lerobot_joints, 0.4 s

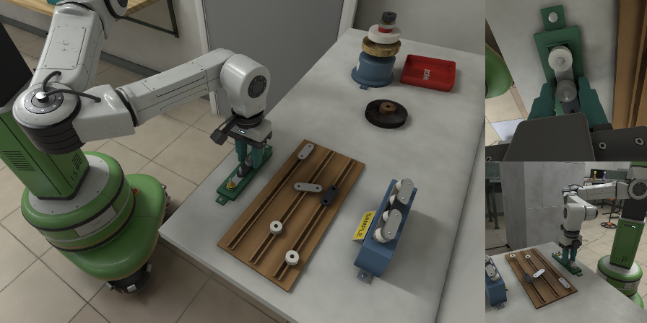R joints 89 79 -101 130 75 -89 -19, 683 -220 35, 0 0 -100, 87 -49 0, 33. Torso joints 402. Base. Camera 728 -751 593, -8 68 -73, 100 7 -5
{"j1.pos": 89.5, "j2.pos": 79.1, "j3.pos": -100.9, "j4.pos": 129.9, "j5.pos": 74.7, "j6.pos": -88.8, "j7.pos": -18.7, "grip.pos": 35, "t1.pos": 401.6, "forward.pos": 0.0, "left.pos": 0.0, "turn_left.pos": 0.0}

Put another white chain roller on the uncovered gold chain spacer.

{"j1.pos": 89.7, "j2.pos": 81.7, "j3.pos": -96.0, "j4.pos": 128.8, "j5.pos": 79.8, "j6.pos": -90.6, "j7.pos": -20.8, "grip.pos": 35, "t1.pos": 401.6, "forward.pos": 0.0, "left.pos": 0.0, "turn_left.pos": 0.0}
